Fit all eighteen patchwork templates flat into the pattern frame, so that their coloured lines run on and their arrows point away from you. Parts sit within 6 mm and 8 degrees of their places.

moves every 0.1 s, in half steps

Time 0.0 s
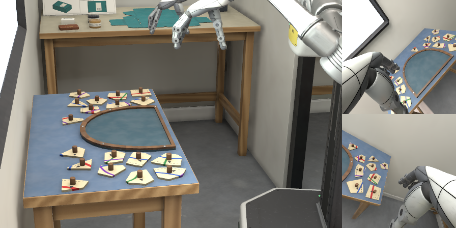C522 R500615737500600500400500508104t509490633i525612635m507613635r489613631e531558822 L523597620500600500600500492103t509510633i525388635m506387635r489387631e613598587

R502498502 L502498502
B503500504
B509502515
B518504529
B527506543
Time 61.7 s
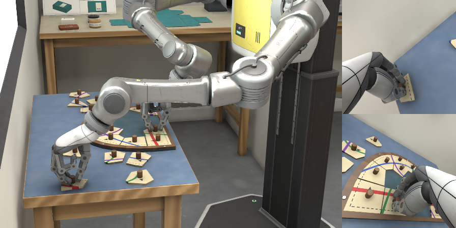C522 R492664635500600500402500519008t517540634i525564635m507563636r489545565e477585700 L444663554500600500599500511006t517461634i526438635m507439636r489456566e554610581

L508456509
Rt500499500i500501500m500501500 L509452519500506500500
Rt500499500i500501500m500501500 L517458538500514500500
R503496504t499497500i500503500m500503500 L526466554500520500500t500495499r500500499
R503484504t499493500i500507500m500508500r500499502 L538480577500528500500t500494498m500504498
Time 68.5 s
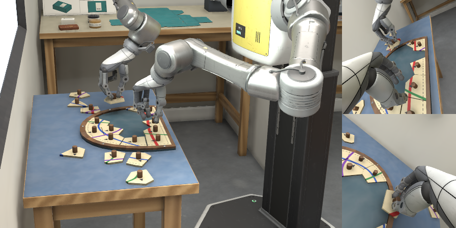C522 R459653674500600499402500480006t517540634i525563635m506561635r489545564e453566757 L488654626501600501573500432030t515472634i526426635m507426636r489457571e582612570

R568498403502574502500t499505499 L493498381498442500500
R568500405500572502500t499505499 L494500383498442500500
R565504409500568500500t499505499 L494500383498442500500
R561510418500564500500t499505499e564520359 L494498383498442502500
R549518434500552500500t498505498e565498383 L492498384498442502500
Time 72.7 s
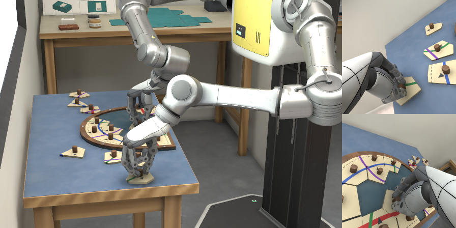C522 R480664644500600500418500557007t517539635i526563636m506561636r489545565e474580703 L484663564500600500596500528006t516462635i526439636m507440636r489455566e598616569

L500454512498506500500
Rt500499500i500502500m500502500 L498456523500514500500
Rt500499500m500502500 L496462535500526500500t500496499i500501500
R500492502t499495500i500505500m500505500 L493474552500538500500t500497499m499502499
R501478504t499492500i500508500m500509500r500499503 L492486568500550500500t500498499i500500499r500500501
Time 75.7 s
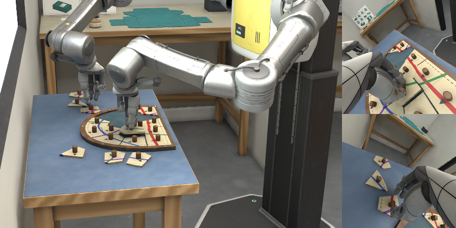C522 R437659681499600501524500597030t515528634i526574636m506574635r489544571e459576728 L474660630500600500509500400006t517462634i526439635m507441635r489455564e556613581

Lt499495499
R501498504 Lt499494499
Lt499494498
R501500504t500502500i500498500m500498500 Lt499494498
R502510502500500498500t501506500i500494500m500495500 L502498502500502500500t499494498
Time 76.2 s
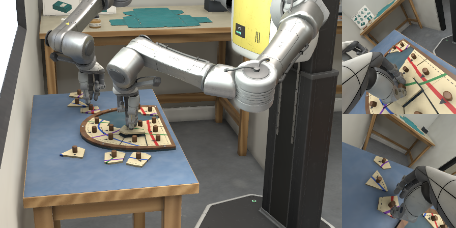C522 R436659682499600501524500597030t515528634i526574636m506573635r489544571e459576728 L474660630500600500509500400006t517462634i526439635m507441635r489455564e556613581

R502520502498500498500 L502502502500504500500t498495498
R502524502t501505500i500494500m500495500 L500508502t498495498
R500522502t501504500i500494500m500495500 L500514502t498495498
R500514502t501504500i500494500m500495500 L502512502t498494499
R502508502t501504500i500494500m500495500 L502508502t498494499
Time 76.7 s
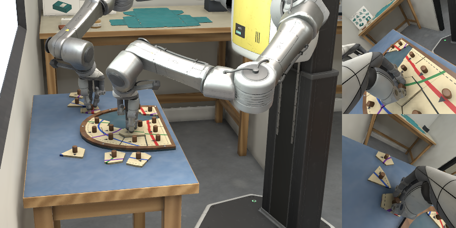C522 R436665681500600500524500597013t516536634i526564636m506565636r489544571e459580727 L474663630500600500507500400006t517462634i526439635m507441635r489455564e556614581

Rt501504500m500496500 Lt498494499
Rt500503499i499497499m500498499 L500500502t498494498
Rt500504499i499497499m500498499r500500497 L500500502t498494498
Lt498494498
Rt500504499m500498499r500500497 Lt498494498
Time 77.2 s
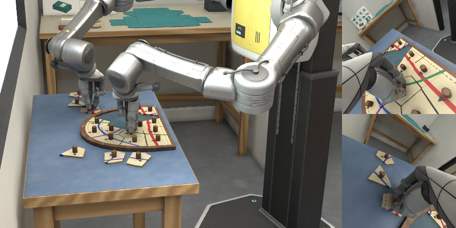C522 R436665681500600500524500597007t517538634i526561636m506562635r489544569e459580727 L474664630500600500507500400006t517462634i526439635m507441635r489455564e556615581

Rt500504499r500500497 Lt498494498
Rt500504499 Lt498494498
Rt500504499 Lt498494498
R500494502 Lt499496499i499502500
R500482502t500505499i500497499r500501499 Lt499499500i500501500m500501500
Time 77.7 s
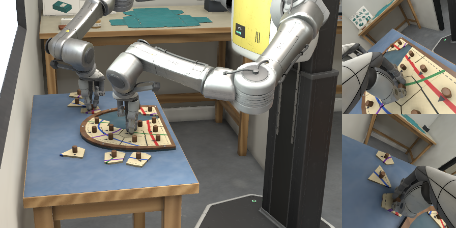C522 R436665681500600500524500597007t517538634i526561636m506562635r489544566e459580727 L474664630500600500507500400006t516462634i526439636m507441635r489455564e556615581

R502468502t500505499 Lt500501500i500499500m500499500
R504458501502496500500t500505499
R508454501502490500500t500505498r500500499 Lt500501500i500499500m500499500
R514460498500478500500 Li500499500m500498500
R520468497500468500500t500505498i499497499m500497499 Lt500503500i500496500m500496500
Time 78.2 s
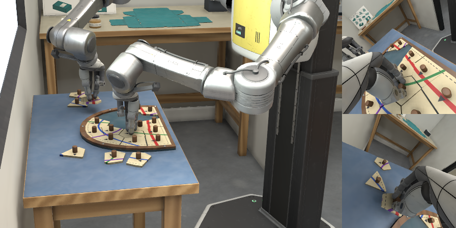C522 R437657681500600500519500598006t517539634i526561636m506562635r489545565e459573728 L474664630500600500507500400009t516464634i526437636m507440635r489455564e556615581

R525480493500454500500t500505499 L502486502t499506500i500493500m500491500r500501502
R531490490500442500500t500505499r500500499 L502472502t499509500i500490500m500489500r500501505
R536496487500432500500t500505499 L499462496500496500500m500491500r500501505
R538498487500428500500 L498460486500490498500t499503500r500501505
R538496487500426500500 L492464467500480500500
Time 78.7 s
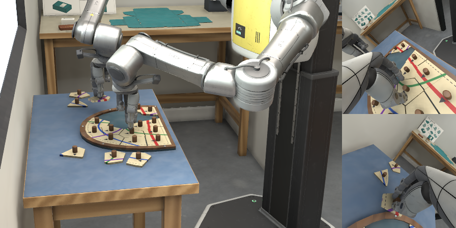C522 R445654678500600500465500593006t517539634i526561636m506562635r489545564e460564729 L474657629500600500510500401029t515472634i526427636m507427635r489456569e556611580

R540498487500426500500 L487472448500470500500e517478483
R540498487500426500500t500505498m500498499 L483484426500456500500
R538498487500426500500t500505498 L480492410500448500500
R539498489500426500500t500505498 L476500401500442500500
R539498489500426500500t500505499e505468507 L477508403498444500500
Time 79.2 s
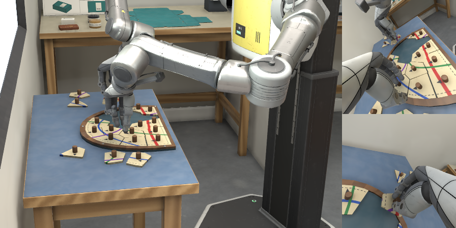C522 R455654674500600500414500551006t517539634i526561636m506562635r489545564e461555730 L469654609501600501547500412029t515472634i526426636m507426635r489456571e564608575

R540498487500426500500t499505499 L479516416498452500500
R538496487500426498500t499505499 L485520436498462502500
R539498489500426498500t499505499 L491524459498474502500
R539498489500426500500t499505499 L496522476498484502500
R539498489500426500500t499505498 L498512490498492500500
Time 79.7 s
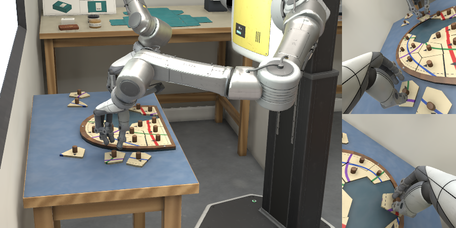C522 R464654671500600501400500494006t517539634i526561636m506562635r489545564e462548734 L465658594501600501571500429029t515472634i526426636m507426635r489456571e568609574

R538498487498426498500t499505498
R538498487498426498500t499505498
R536498487498426498500t499505499e497484531
R536498487500426498500t499505499
R538498487500426498500t499505499
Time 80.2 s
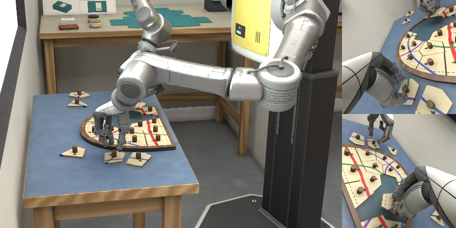C522 R475654667500600501430500428006t517539634i526560636m506562635r489545564e462544740 L465660593501600500572500431029t515472634i526426636m507426635r489456571e568610574

R537502489498430498500t499505499
R533506490498436498500t499505498
R525516492498448498500t499505498
R519522493500460498500t499505498m500498500
R511526496500474498500t499505499
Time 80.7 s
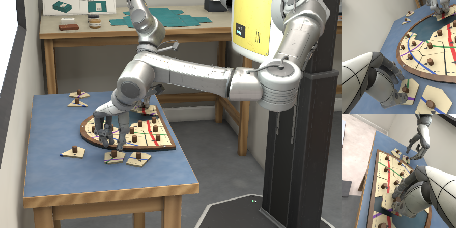C522 R483657664499600501476501403006t517539634i526561636m507562635r489545564e462542741 L465660593501600500572500431029t515472634i526426636m507426635r489456571e568610574

R508522499500484498500t499505499
R504514501t499505499m500498499
Rt499505499
Rt499505498
Rt499505498
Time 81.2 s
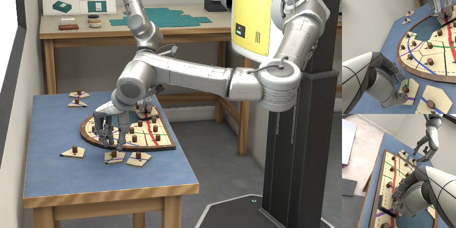C522 R484660663500600501483501401006t517539634i526561636m507562636r489545564e462544739 L465660593501600500572500431029t515472634i526426636m507427635r489456571e568610574

R500498502498500500500t499505498 L500500502t501496500i500503500m500502500
R501500504t499505499 L501508504500500502500t501493500i500506500m500505500
R501504506498498500500t499505499 L501518504m500505500
R501512504t499505499 L503522504t501495500i500506500m500505500
R500516502t499505498 L502520502t501495500i500506500m500505500
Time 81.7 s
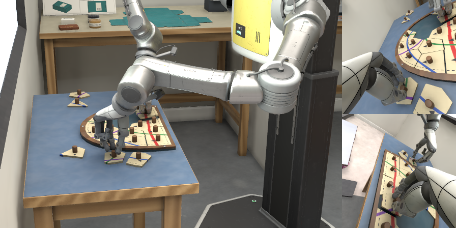C522 R483661664500600500484500401006t517539634i526561636m507562635r489545564e461546740 L465663593500600500572500431017t516465634i526433636m507432635r489456571e569611574

R502514502t499505498e497514492 L500514502i500506500m500505500
R505508503t499505498e499510492 L500506502t501496500i500505500m500505500
R509504503t499505499e499508494 Lt500498499i499502499m500501499
R511502502t499505499e501506492 Lt500494498i499503499m500502499r500500498
Rt499505499e501504494 Lt500494498r500500497
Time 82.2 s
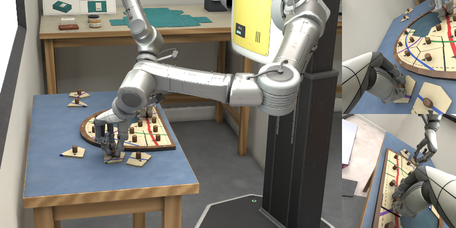C522 R484664663500600500484500401006t517539634i526560636m507562635r489545564e460549739 L465665593500600500572500431008t517462634i526438636m507436635r489456571e569613574

R502500502t499505498 Lt500495499r500500497
Rt499505498 Lt500496499i499503499m500502499r500500497
Rt499505498 Lt500496499r500500497
Rt499505499 Lt500495499m500503499
Rt499505499 Lt500495499i500503499r500499498
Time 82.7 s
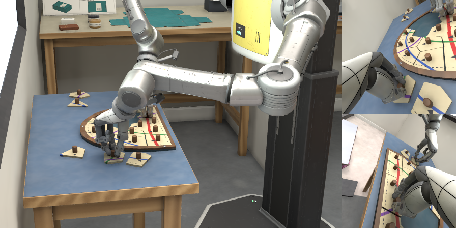C522 R485664663500600500484500401006t517539634i526560635m507562635r489545564e460549739 L465665593500600500572500431006t517461634i525438635m507437635r490456566e569613574

Rt499504499i500498499
Rt500501500i500499500m500499500 L500498502498500500500
Rt500500499i500501500m500501500 L500496502
Rt500499500 L503484504
Ri500501500m500501500 L503468504
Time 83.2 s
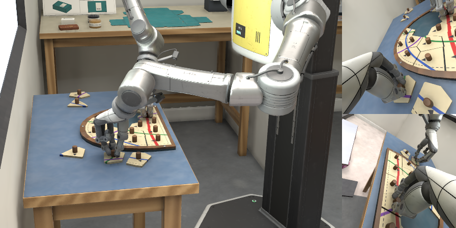C522 R485664663500600500484500401008t516538634i526561636m507563635r489545564e460549739 L465664593500600500572500431006t517460634i526439635m507437635r489455564e569612574

Rt500499500i500502500m500502500 L502456510500496500500t500495498r500499499
R503496504t500497500i500504500m500504500 L500452522500490500500t500495498
R503486504t499493500i500509500m500508500r500499502 L501458542500480500500t500495498
R501472504t498490500i500511500m500509500r500499505 L501470561500468500500t499495499
R495462507500504500500t499493500r500499506 L501484585500456500500t499495499
